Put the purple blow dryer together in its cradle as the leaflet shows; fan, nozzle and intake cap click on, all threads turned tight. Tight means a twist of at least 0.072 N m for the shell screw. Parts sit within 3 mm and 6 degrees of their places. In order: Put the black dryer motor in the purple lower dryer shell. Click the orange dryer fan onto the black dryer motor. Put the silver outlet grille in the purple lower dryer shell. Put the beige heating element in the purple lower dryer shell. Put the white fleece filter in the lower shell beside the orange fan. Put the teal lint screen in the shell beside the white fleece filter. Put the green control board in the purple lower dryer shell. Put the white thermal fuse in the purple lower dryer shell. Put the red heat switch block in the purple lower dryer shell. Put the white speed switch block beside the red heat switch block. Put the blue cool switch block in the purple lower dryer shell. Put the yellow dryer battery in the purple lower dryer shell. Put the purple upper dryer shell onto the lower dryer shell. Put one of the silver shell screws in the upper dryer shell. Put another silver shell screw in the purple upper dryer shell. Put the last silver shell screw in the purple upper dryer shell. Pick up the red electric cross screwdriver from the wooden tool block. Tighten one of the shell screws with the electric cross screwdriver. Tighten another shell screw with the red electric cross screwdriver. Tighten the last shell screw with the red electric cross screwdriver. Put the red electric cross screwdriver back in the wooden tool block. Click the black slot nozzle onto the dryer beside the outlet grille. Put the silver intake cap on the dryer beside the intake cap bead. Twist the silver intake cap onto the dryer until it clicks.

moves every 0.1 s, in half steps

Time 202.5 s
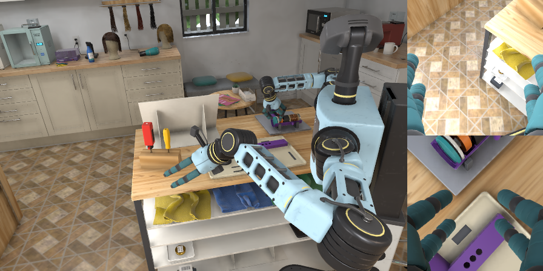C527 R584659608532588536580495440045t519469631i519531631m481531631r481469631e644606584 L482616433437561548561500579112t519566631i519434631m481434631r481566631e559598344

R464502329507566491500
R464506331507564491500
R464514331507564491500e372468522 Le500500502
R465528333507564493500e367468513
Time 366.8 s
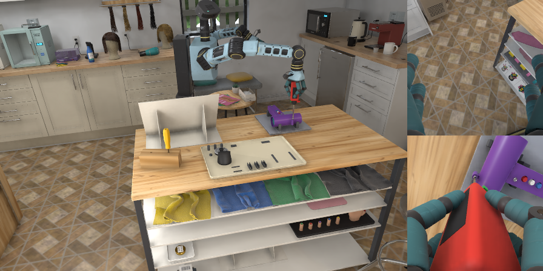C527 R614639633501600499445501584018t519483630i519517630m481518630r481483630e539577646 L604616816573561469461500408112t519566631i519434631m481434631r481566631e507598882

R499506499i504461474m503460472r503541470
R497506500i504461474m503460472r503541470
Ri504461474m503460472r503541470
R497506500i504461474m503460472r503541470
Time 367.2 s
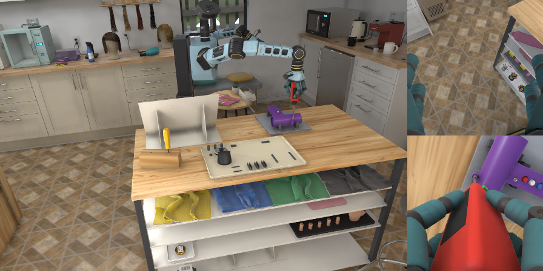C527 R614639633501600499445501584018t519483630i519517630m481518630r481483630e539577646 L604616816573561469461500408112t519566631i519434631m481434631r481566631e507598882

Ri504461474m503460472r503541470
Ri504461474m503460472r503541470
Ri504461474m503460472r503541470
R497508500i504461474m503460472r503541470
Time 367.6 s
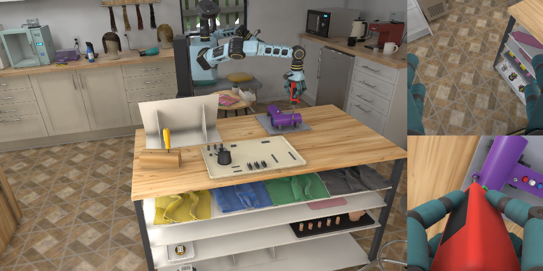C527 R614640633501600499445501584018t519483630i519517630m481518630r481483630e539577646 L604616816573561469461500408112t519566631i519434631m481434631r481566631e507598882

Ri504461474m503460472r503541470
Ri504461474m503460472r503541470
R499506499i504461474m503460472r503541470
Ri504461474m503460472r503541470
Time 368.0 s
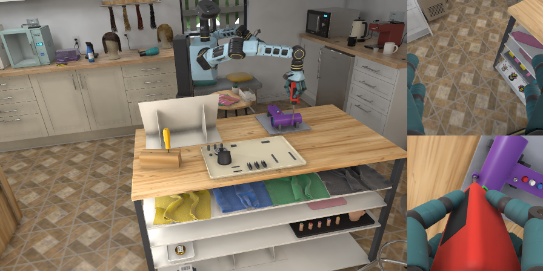C527 R614640633501600499445501584018t519483630i519517630m481518630r481483630e539577646 L604616816573561469461500408112t519566631i519434631m481434631r481566631e507598882

Ri504461474m503460472r503541470
R497508500i504461474m503460472r503541470
Ri504461474m503460472r503541470
Ri504461474m503460472r503541470
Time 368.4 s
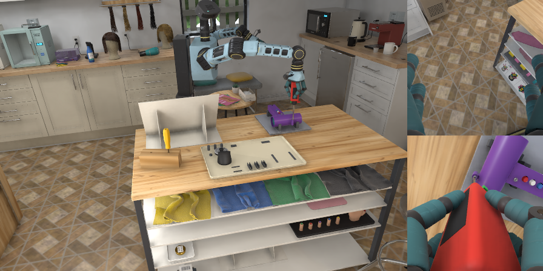C527 R614640633501600499445501584018t519483630i519517630m481518630r481483630e539577646 L604616816573561469461500408112t519566631i519434631m481434631r481566631e507598882

Ri504461474m503460472r503541470
Ri504461474m503460472r503541470
Ri504461474m503460472r503541470
Ri504461474m503460472r503541470
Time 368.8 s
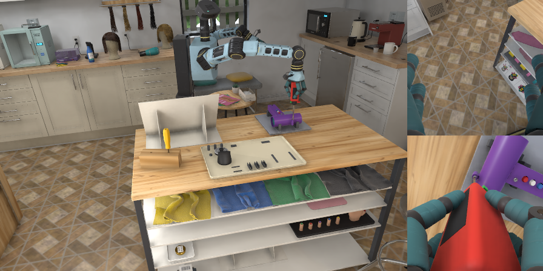C527 R614640633501600499445501584018t519483630i519517630m481518630r481483630e539577646 L604616816573561469461500408112t519566631i519434631m481434631r481566631e507598882

Ri504461474m503460472r503541470
Ri504461474m503460472r503541470
Ri504461474m503460472r503541470
R497508500i504461474m503460472r503541470
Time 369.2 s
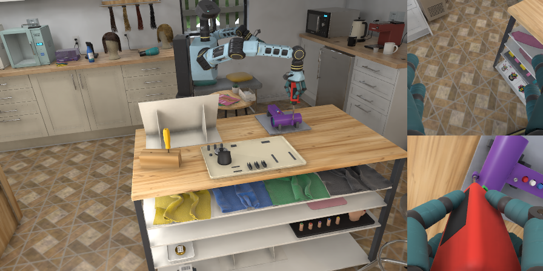C527 R614640633501600499445501584018t519483630i519517630m481518630r481483630e539577646 L604616816573561469461500408112t519566631i519434631m481434631r481566631e507598882

Ri504461474m503460472r503541470
Ri504461474m503460472r503541470
Ri504461474m503460472r503541470
Ri504461474m503460472r503541470
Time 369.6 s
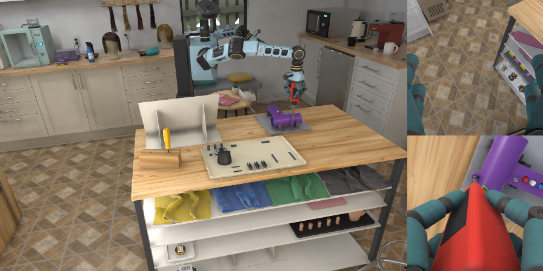C527 R614640633501600499445502584018t519483630i519517630m481518630r481483630e539577646 L604616816573561469461500408112t519566631i519434631m481434631r481566631e507598882

Ri504461474m503460472r503541470
Ri504461474m503460472r503541470
Ri504461474m504460472r503541470
Ri504461474m504460472r503541470
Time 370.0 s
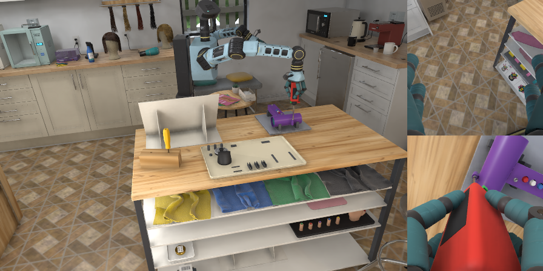C527 R614640633501600499445501584018t519483630i519517630m481518630r481483630e539577646 L604616816573561469461500408112t519566631i519434631m481434631r481566631e507598882

R499508499i504461474m504460472r503541470
Ri504461474m504460472r503541470
Ri504461474m504460472r503541470
Ri504461474m504460472r503541470
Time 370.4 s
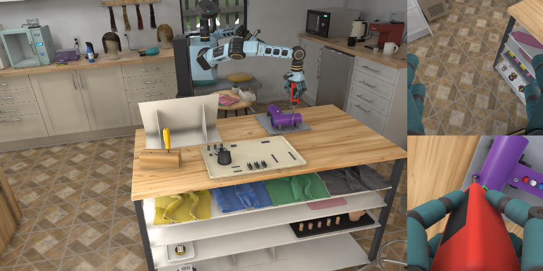C527 R614640633501600499445501584018t519483630i519518630m481518630r481483630e539578646 L604616816573561469461500408112t519566631i519434631m481434631r481566631e507598882

R497506500i504461474m504460472r503541470
Ri504461474m504460472r503541470
R496506499i504461474m504460473r503541471
Ri504461474m504460473r503541471
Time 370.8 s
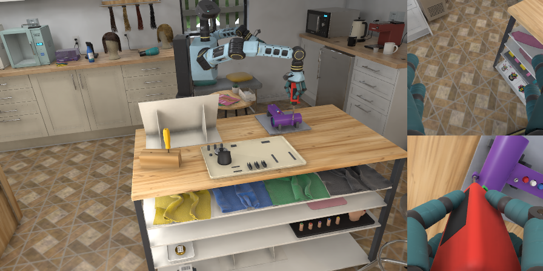C527 R614641633501600499445501584018t519483630i519517630m481518630r481483630e539578646 L604616816573561469461500408112t519566631i519434631m481434631r481566631e507598882

R497508500i504461474m504460473r503541471
Ri504461474m504460473r503541471
R497506500i504461474m504460473r503541471
Ri504461474m504460473r503541471
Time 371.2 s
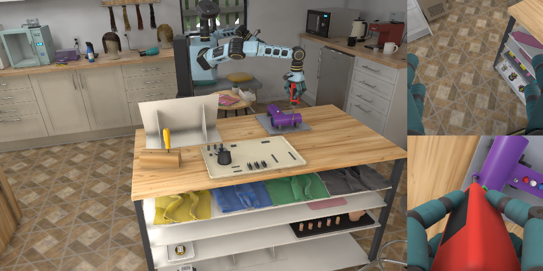C527 R614641633501600499445501584018t519483630i519517630m481518630r481483630e539578646 L604616816573561469461500408112t519566631i519434631m481434631r481566631e507598882

Ri504461474m504460473r503541471
R497508500i504461474m504460473r503541471
Ri504461474m504460473r503541471
Ri504461474m504460473r503541471
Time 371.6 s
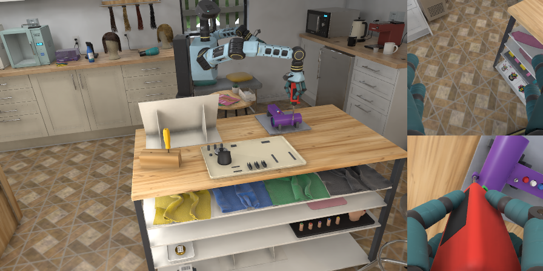C527 R614641633501600499445501584018t519483630i519517630m481518630r481483630e539578646 L604616816573561469461500408112t519566631i519434631m481434631r481566631e507598882

Ri504461474m504460473r503541471
Ri504461474m504460473r503541471
Ri504461474m504460473r503541471
Ri504461474m504460473r503541471
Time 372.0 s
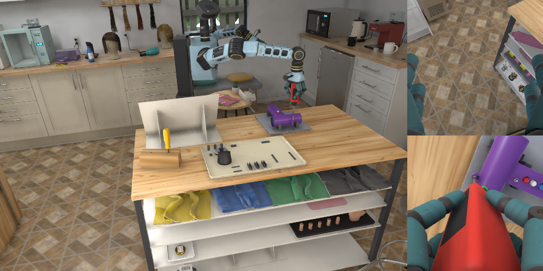C527 R614641633501600499445502583018t518483630i519517630m481518630r481483630e539578646 L604616816573561469461500408112t519566631i519434631m481434631r481566631e507598882

Ri504461474m504460473r503541471
R496506499i504461474m503460472r503541471
Ri504461474m503460472r503541471
Ri504462475m503460473r503541471
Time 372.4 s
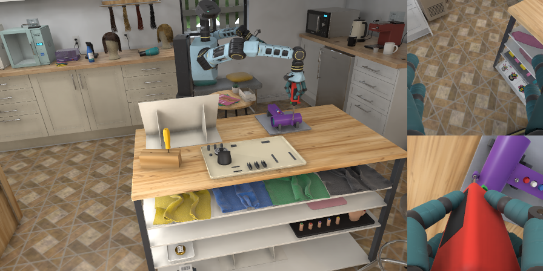C527 R615641633501600499444501583018t518482630i519517630m481518630r481483630e539578646 L604617816573561469461500408112t519566631i519434631m481434631r481566631e507598882

Ri504462475m503460473r503541471
Ri504462475m503460473r503541471
R496508499i504462475m503460473r503541471
Ri504461475m503460473r503541471
Ri503461475m503460473r503541471
Ri503461475m503460473r503541471
Ri503461475m503460473r503541471
Ri503461475m503460473r503541471
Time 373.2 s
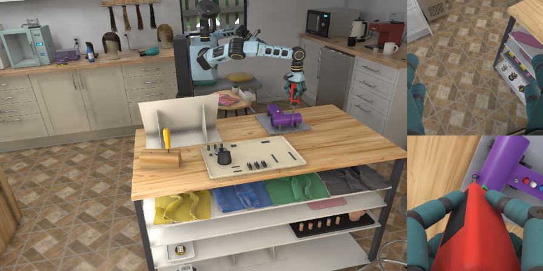C527 R614641633501600499444502583018t518482630i519517630m481518630r481483630e539578646 L604616816573561469461500408112t519566631i519434631m481434631r481566631e507598882

Ri503461475m503460473r503541471
Ri503461475m503460473r503541471
R496508499503502500500i503461475m503460473r503541471
R496506499503498500500i503461475m503460473r503541471
R497504497501494499500i503461475m503460473r503541471
R497502497500492500500i503461475m503460473r503541471
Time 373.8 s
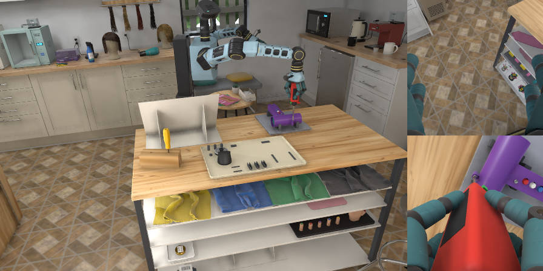C527 R614641633501600499442501581018t518483630i519517630m481518630r481483630e538578646 L604617816573561469461500408112t519566631i519434631m481434631r481566631e507598882

R497500497500490500500i503461474m503460472r503541471
R497496500i503461474m503460473r503541471
R497490500i503461474m503460473r503541471
R497486500i503461474m503460473r503541471
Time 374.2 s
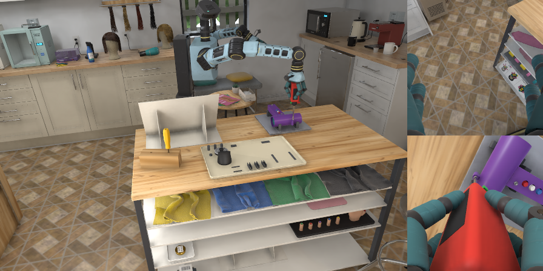C527 R614640633501600499439501579018t518482630i519517630m481518630r481483630e538578646 L604617816573561469461500408112t519566631i519434631m481434631r481566631e507598882

R497482500i503461474m503460473r503541471
R497482500i503461474m503460473r503541471
R497480503i503461474m503460473r503541471
Ri503461474m503460473r503541471
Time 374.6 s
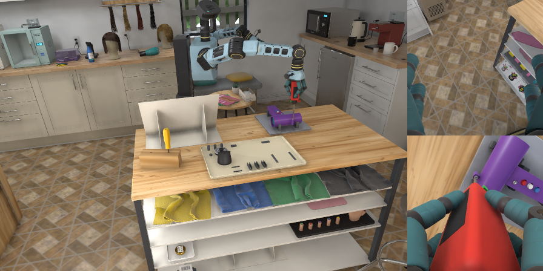C527 R614638633501600499439501579018t518483630i519517630m481518630r481483630e538577646 L604616816573561469461500408112t519566631i519434631m481434631r481566631e507598882

R497490503i503461474m503460473r503541471
Ri503461474m503460473r503541471
R497496500i503461474m503460473r503541471
Ri503461474m503460473r503541471
Ri503461474m503460473r503541471
R487480490497504500500i503461474m503460473r503541471
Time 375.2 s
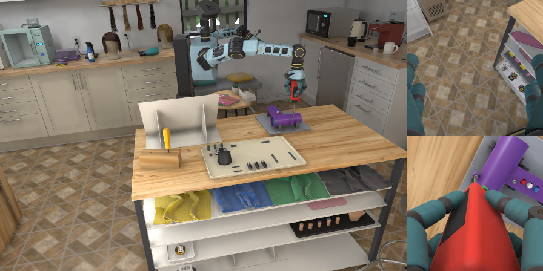C527 R614638633501600499439501579018t518483630i519517630m481518630r481483630e538576646 L604616816573561469461500408112t519566631i519434631m481434631r481566631e507598882

R472452472492508500500i503461474m503460473r503541471
R448428448484514499500i503461474m503460473r503541471
R426414426477520497500i503461474m503460473r503541471
R408416414475526497500i503461474m503460473r503541471
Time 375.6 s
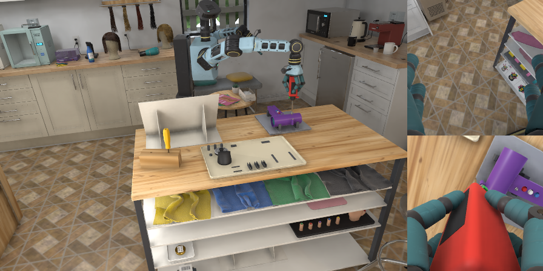C527 R608629626501600492444507582018t518483630i519517630m481518630r481483630e531572644 L605617816573561469461500408112t519566631i519434631m481434631r481566631e507598882

R394422408477532497500i503461474m503460473r503541471
R383436411482534499500i503461474m503460473r503541471e402498456
R373448412486536500500i503461474m503460473r503541471
R363462419490538499500i503461474m503460473r503541471
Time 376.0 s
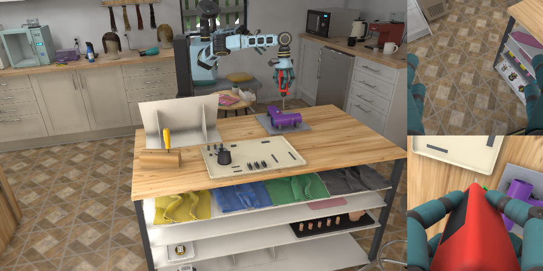C527 R591618611501598481459518590018t518483630i519517630m481518630r481483630e515570637 L604616816573561469461500408112t519566631i519434631m481434631r481566631e507598882

R356476426494540500500i503461474m503460473r503541471
R371490445499536499500i503461474m503460473r503541471
R404502466501528501500i503461474m503460473r503541471
R434508482503520500500i503461474m503460473r503541471e463576477
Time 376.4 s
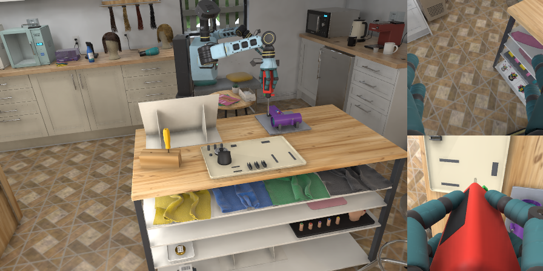C527 R570615600499598480478519596018t518483630i519517630m481518630r481483630e499581630 L604616815573561469461500408112t519566631i519434631m481434631r481566631e507598882

R448510490503514503500i503461474m503460473r503541471e486584480
R455508494501512501500i503461474m503460473r503541471e487578484
R455506494503512500500i503461474m503460473r503541471e479538493
R455506494503512500500i503461474m503460473r503541471
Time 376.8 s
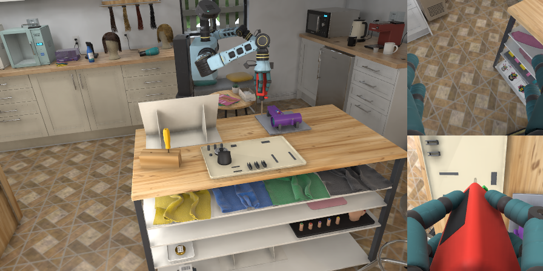C527 R563617598498598482485518597018t518483630i519517630m481518630r481483630e496593627 L605616815573561469461500408112t519566631i519434631m481434631r481566631e507598882

R432518494507516499500i503461474m503460473r503541471
R398538497514526497500i503461474m503460473r503541471
R373560503523534494500i503461474m503460473r503541471
R361578514530538493500i503461474m503460473r503541471
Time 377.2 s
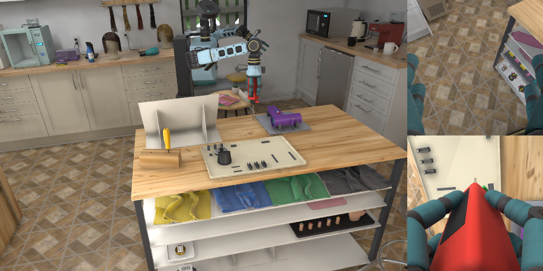C527 R551622598498599487497513599018t518483630i519517630m481518630r481483630e481583631 L604616816573561469461500408112t519566631i519434631m481434631r481566631e507598882

R387570517527532493500i503461474m503460473r503541471
R431546516518520496500i503461474m503460473r503541471
Ri503461474m503460473r503541471
Ri503461474m503460473r503541471
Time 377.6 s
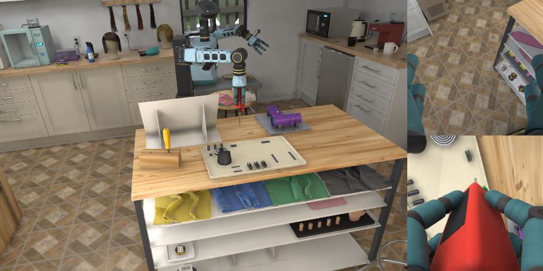C527 R536632600500600499511501599018t518483630i519517630m481518630r481483630e469580636 L604616815573561469461500408112t519566631i519434631m481434631r481566631e507598882

R499498504i503461474m503460473r503541471
R497496503i503461474m503460473r503541471
Ri503461474m503460473r503541471 B499500500
Ri503461474m503460473r503541471 B490498500
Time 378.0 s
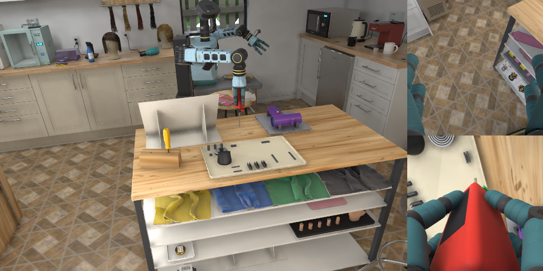C527 R536632600500600500511500599018t518483630i519517630m481518630r481483630e469580636 L604616815573561469461500408112t519566631i519434631m481434631r481566631e507598882

Ri503461474m503460473r503541471 B475494500
Ri503461474m503460473r503541471 B460491499
Ri503461474m503460473r503541471 B451489499
Ri503461474m503460473r503541471 B448489499
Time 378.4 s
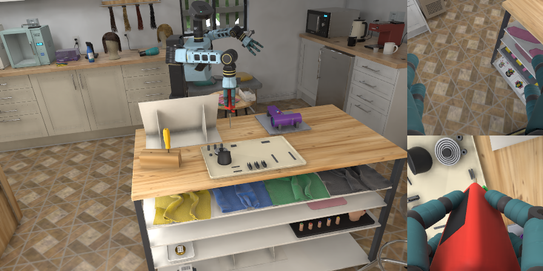C527 R521632598500600500511500599018t518483630i519517630m481518630r481483630e453579635 L589616813573561469461500408112t519566631i519434631m481434631r481566631e491598879

Ri503461474m503460473r503541471 B451489499
Ri503461474m503460473r503541471 B461492499
Ri503461474m503460473r503541471 B476495499
Ri503461474m503460473r503541471
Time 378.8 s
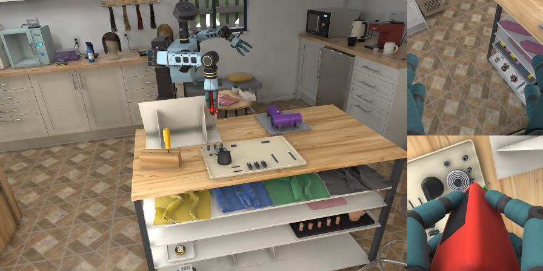C527 R502632595500600500512500599018t518483630i519517630m481518630r481483630e436580632 L571616810574560469461500408112t519566631i519434631m481434631r481566631e476598877

Ri503461474m503460473r503541471
Ri503461474m503460473r503541471
Ri503461474m503460473r503541471
Ri503461474m503460473r503541471
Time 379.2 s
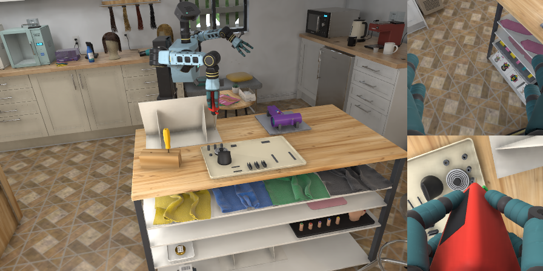C527 R504632595499600500511500599018t518483630i519517630m481518630r481483630e436580632 L573617810573561469461500408112t519566631i519434631m481434631r481566631e476598877

Ri503461474m503460473r503541471
Rt499526487i503461474m503460473r503541471
Ri503461474m503460473r503541471
Ri503461474m503460473r503541471
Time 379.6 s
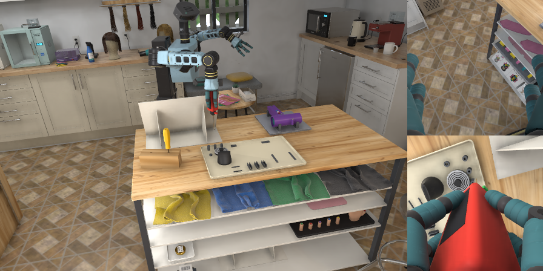C527 R503632595500600500512500599018t519483630i519517630m481518630r481483630e436580632 L572616810573561469461500408112t519566631i519434631m481434631r481566631e476598877

Ri503461474m503460473r503541471
Ri503461474m503460473r503541471
Ri503461474m503460473r503541471
Ri503461474m503460473r503541471
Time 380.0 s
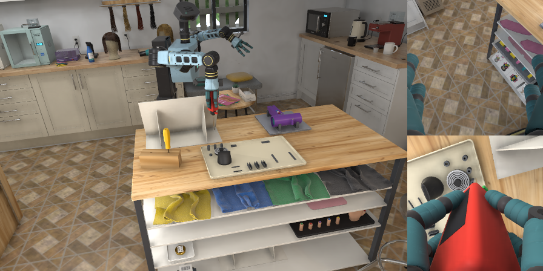C527 R503632595500600500511500599018t519483630i519517630m481518630r481483630e436580632 L572616810573561469461500408112t519566631i519434631m481434631r481566631e476598877

R496496501i503461474m503460473r503541471
R460494486500510500500i503461474m503460473r503541471
R412492466500524500500i503461474m503460473r503541471
R371490448500536500500i503461474m503460473r503541471
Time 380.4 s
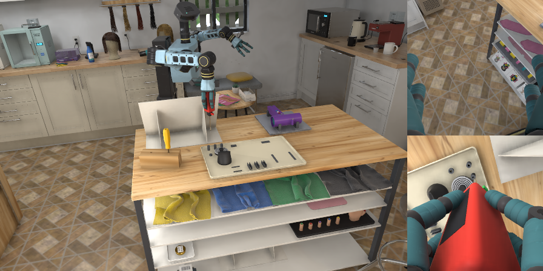C527 R496632592500600500519500598018t519483630i519517630m481518630r481483630e434579634 L573617810573561469461500408112t519566631i519434631m481434631r481566631e476598877

R350488441500542500500i503461474m503460473r503541471
R346488440500544500500i503461474m503460473r503541471e445492541
R344488439499544501500i503461474m503460473r503541471e454498536
R344488439499544501500i503461474m503460473r503541471e463502528
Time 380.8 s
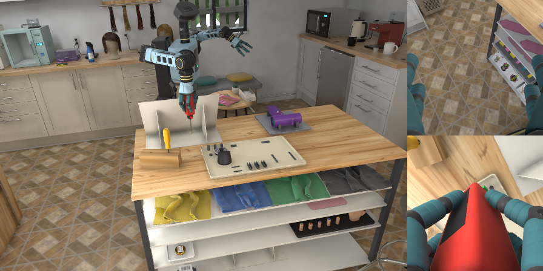C527 R472630582500600500541500591018t519483630i519517630m481518630r481483630e424577641 L572616810573561469461500408112t519566631i519434631m481434631r481566631e476598877

R344490439500544503500i503461474m503460473r503541471
R344488439500544503500i503461474m503460473r503541471
R344488439500544503500i503461474m503460473r503541471
R344488439499544501500i503461474m503460473r503541471
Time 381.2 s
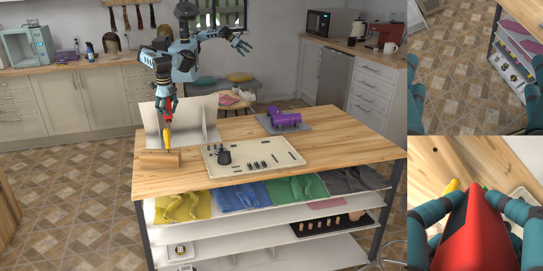C527 R447629571500600501562499578018t519483630i519517630m481518630r481483630e421577643 L572616810573561469461500408112t519566631i519434631m481434631r481566631e476598877

R348490440499542501500i503461474m503460473r503541471
R372506450499536501500i503461474m503460473r503541471
R406524464499526504500i503461474m503460473r503541471
R446544480499516504500i503461474m503460473r503541471
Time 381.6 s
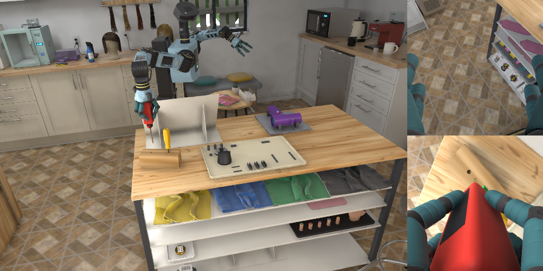C527 R427631564500600501576499565018t519483630i519517630m481518630r481483630e423580640 L572616810573561469461500408112t519566631i519434631m481434631r481566631e476598877

R475552492i503461474m503460473r503541471
R492542497i503461474m503460473r503541471
R499524501i503461474m503460473r503541471
Ri503461474m503460473r503541471
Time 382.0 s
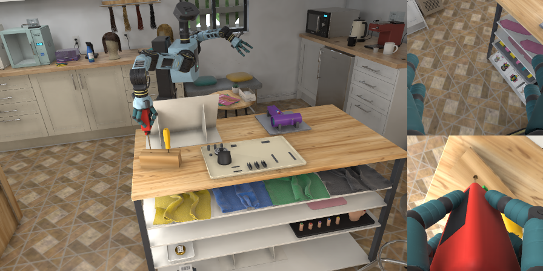C527 R425638563499600501577500564018t519483630i519517630m481518630r481483630e423583639 L572616810573561469461500408112t519566631i519434631m481434631r481566631e476598877

Ri503461474m503460473r503541471
Ri503461474m503460473r503541471
Ri503461474m503460473r503541471
Ri503461474m503460473r503541471
Ri503461474m503460473r503541471
R503494503i503461474m503460473r503541471
Ri503461474m503460473r503541471
Ri503461474m503460473r503541471
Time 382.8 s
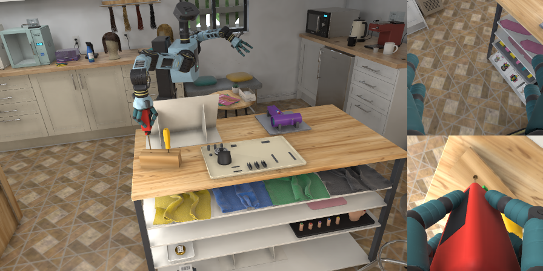C527 R425638563499600501577501564018t519483630i519517630m481518630r481483630e423583639 L572616810573561469461500408112t519566631i519434631m481434631r481566631e476598877

R501496504i503461474m503460473r503541471
Ri503461474m503460473r503541471
Ri503461474m503460473r503541471
Ri503461474m503460473r503541471
R500498503i503461474m503460473r503541471
R500502503i503461474m503460473r503541471e496510499
R500508503i503461474m503460473r503541471
